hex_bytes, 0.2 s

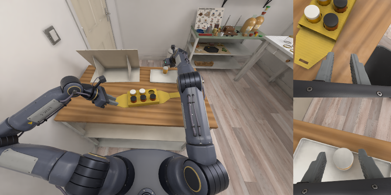R 172 532 768, -20 75 63, 95 0 30, 55. L -180 484 349, 51 82 27, 47 0 -88, 28. Base. Head 0 52. Camera 629, 0 79 61, 100 0 0

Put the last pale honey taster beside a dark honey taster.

7D87FB85C8008008007F5800800800800800800BFC800800800800800
